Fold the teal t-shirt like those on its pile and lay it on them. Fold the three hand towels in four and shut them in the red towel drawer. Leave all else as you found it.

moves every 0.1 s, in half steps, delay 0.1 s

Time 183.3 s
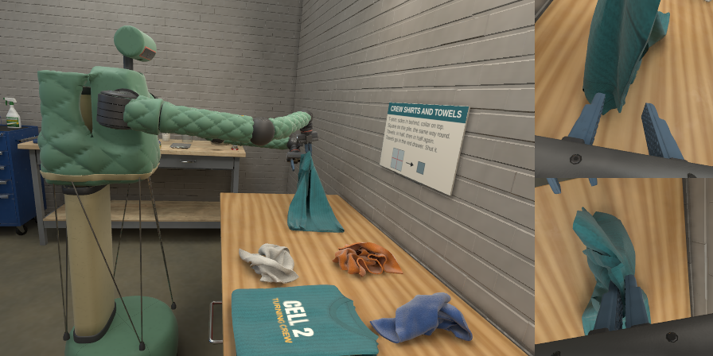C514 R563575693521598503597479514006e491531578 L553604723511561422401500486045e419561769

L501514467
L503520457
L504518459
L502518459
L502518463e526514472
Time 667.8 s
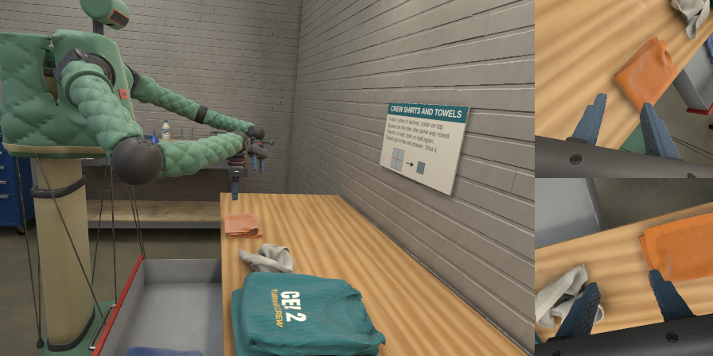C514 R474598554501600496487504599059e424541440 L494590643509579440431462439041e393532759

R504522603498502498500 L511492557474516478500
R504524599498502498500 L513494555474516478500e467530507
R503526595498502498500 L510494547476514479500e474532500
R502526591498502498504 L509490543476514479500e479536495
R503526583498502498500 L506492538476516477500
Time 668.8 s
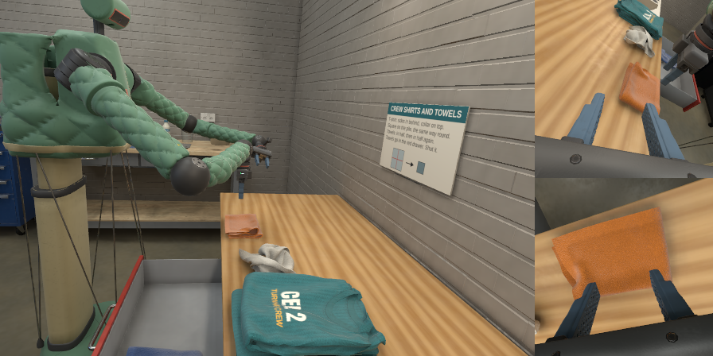C514 R477612600501600490491510599060e444560483 L499588666514541410407476474046e374548762

R499526547 L503498518476504474500
R499528543498502498500 L500500514476504474500
R500528536498502498500 L500498510474504474500e498558462
R501526530496502499500 L499500506474502474500e502554461
R499516518 L498498500483502482500
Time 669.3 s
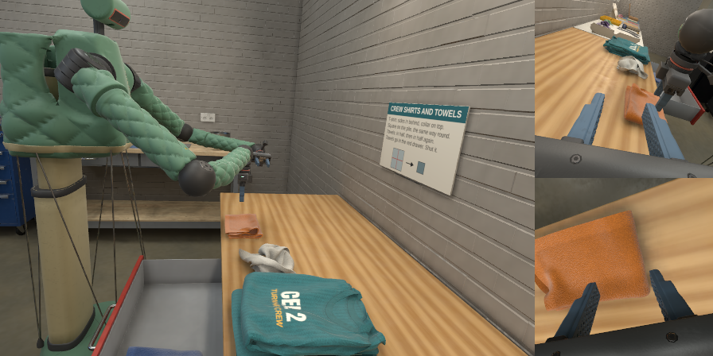C514 R477620612501599487492513599060e446565496 L500588672518515403402494481046e368562757

R499504506500500500500
R498496498
hold
hold
hold
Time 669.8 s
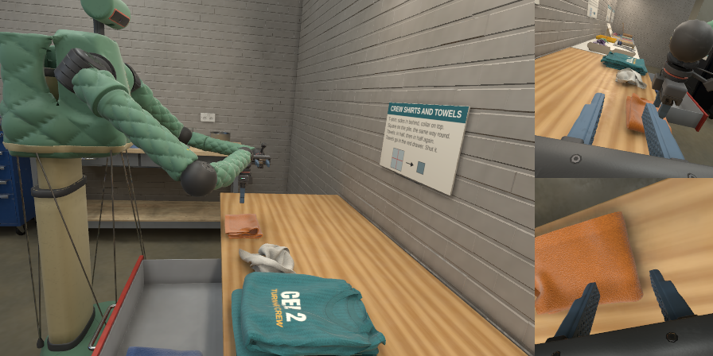C514 R477622615501599486492514599060e446566499 L500588672518506402402500482046e368566754

R500498498
R499498496 L499496494
L499496492
hold
hold
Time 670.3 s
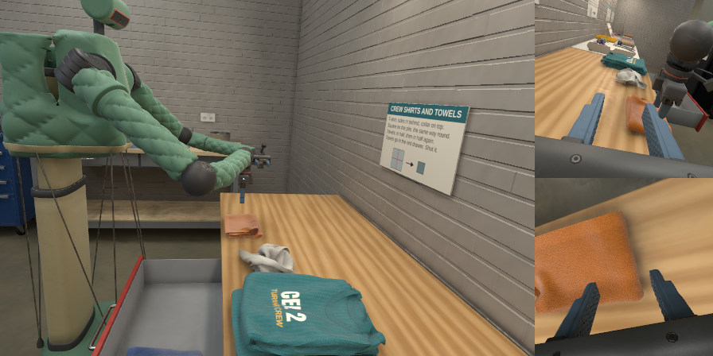C514 R477622614501599486492514599060e446566499 L500588671517507402402500482046e368566754

hold
R498520498500498500500
R498544498498498500500
R498554498498498498500e497514517
R500548498498498498500
R499540496
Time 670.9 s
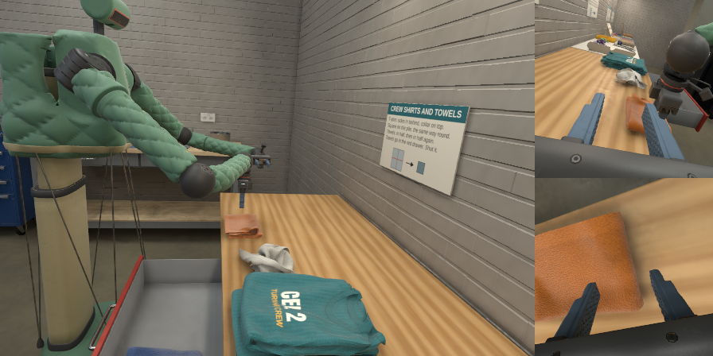C514 R477630615501599485491515598060e445568500 L500588671517507402402500482046e368566754

R497536496
R497532496
R498526498
R498522500
R498518500
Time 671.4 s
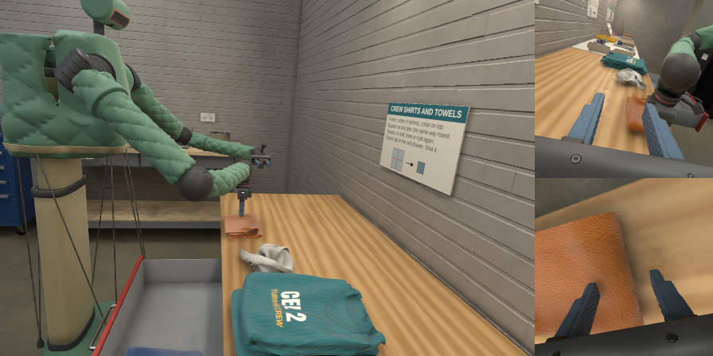C514 R477640614501599484491516598060e443571501 L500588671517507402402500482046e368566754

R500512498
R499508496500500500491
R499504494498500500500
R498502490498500498482
R500502488496500499500
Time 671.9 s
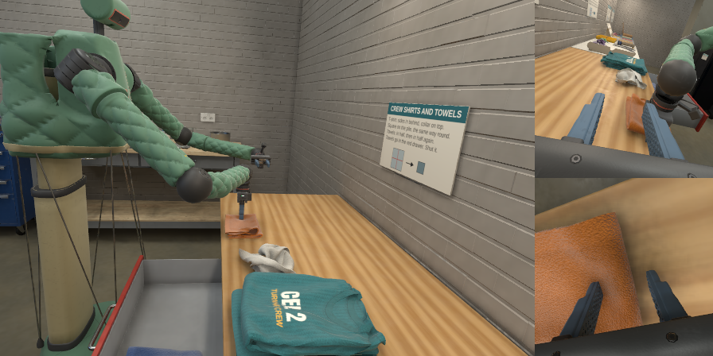C514 R477643614501599484491516598051e442572502 L500588671517507402402500482046e368566754

R500502488496500499491
R500502488496500501500
R500502488496500501490
R500502488
R500502488500500500490
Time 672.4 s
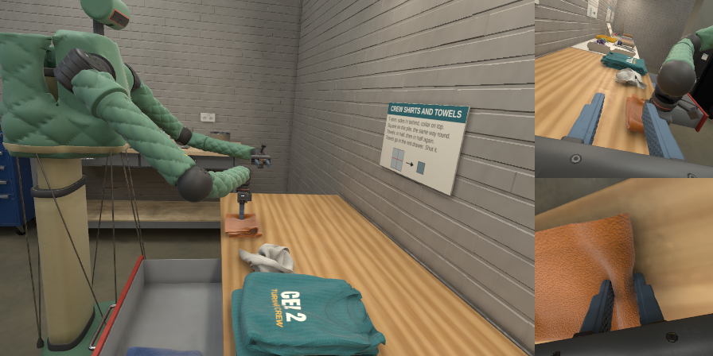C514 R478643612501598479491521597024e443571502 L500588671517507402402500482046e368566754

R500504486
R500504486500500500491
R498504488
R498504490500500500493
R499504492500500500493
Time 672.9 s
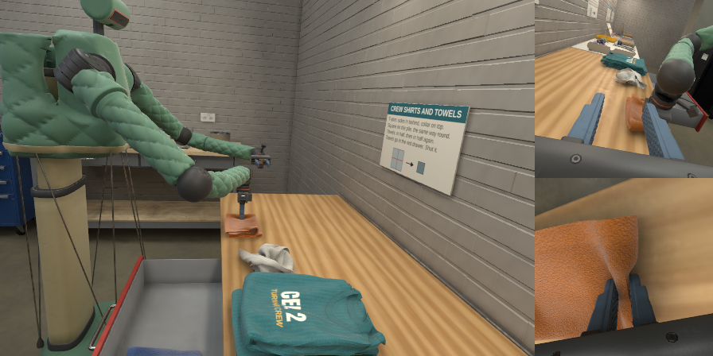C514 R478643610501598479491521597015e443571501 L500588671517507402402500482046e368566754

R499506494500500500493e505496507
R499506494500500498493
R499504496500500498495
R499506496500500500495
R499506496502500500495
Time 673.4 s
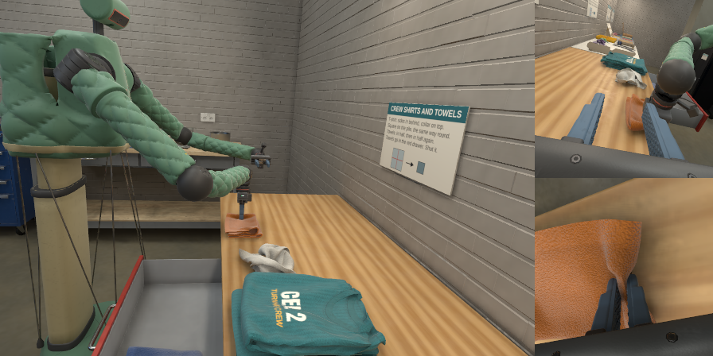C514 R478643609502598479491521597009e443570500 L500588671517507402402500482046e368566754

hold
hold
R499494494
R499482494502500500500
R499472492
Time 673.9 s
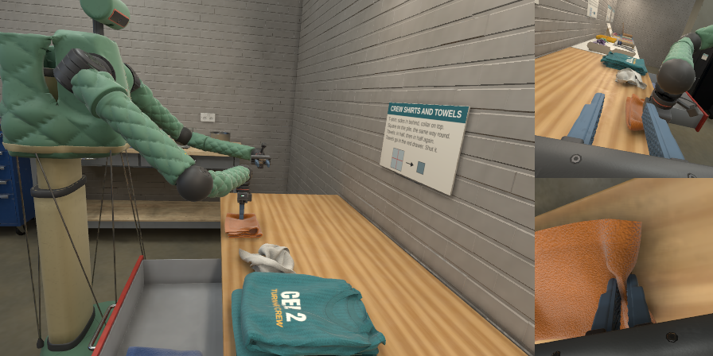C514 R478642609502598479491521597009e443570500 L500588671517507402402500482046e368566754

R498466490502500502500
R500460488502500502500
R499456484502500500500
R502452477502500500500
R502454475502500500500
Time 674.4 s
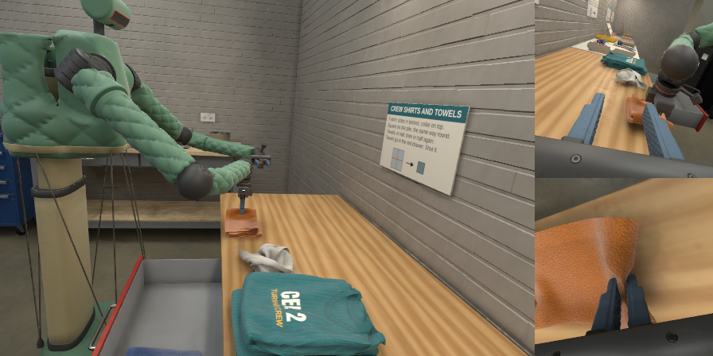C514 R478634607501598482491518598009e444567495 L500588671517507402402500482046e368566754

R501468482
hold
hold
hold
R500476486502500500500e507486493
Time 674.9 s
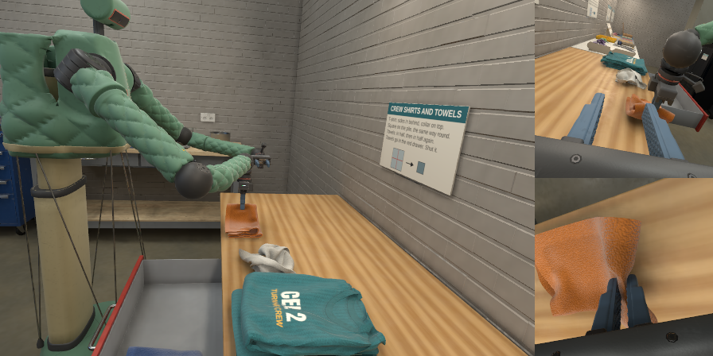C514 R479628604501598483491518598009e444565492 L500588671517507402402500482046e368566754

R502456473
R504444465504500501500
R503448465504500501500
R503448465
R503452467502500500500
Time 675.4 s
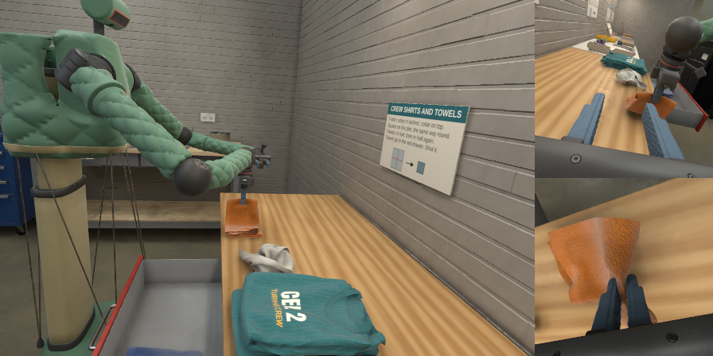C514 R480618598501599485491515598009e444560484 L500588671517507402402500482046e368566754

R503452467504498501500
R504452463506496501500
R504452463506494501500
R504454461504494501500e499472468
R504454463504496501500e499472470
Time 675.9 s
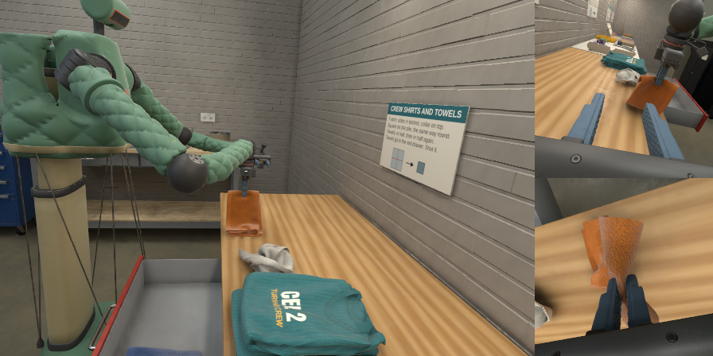C514 R481606589501599489488511599009e443555474 L500588671517507402402500482046e368566754

R504456463504496501500e497474468
R501458465506492501500
R500458464506488501500
R497460466506486501500
R495462466504486501500
